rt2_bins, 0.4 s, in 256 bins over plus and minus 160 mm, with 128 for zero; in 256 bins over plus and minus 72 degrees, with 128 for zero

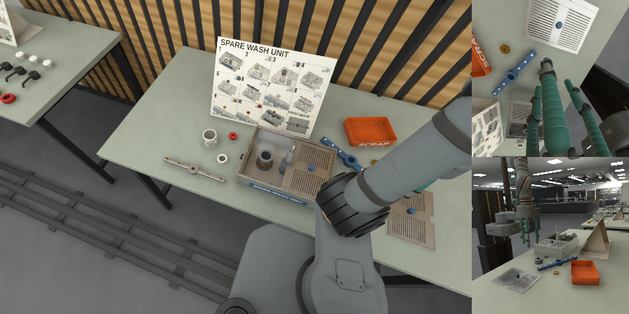R 410 -161 970, 1 -1 -100, -50 -86 1, 68. Base. Camera 2 192 1579, 46 17 -87, 35 -94 0

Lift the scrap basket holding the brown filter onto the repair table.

0 129 198 158 128 128 128 119 128 128 128
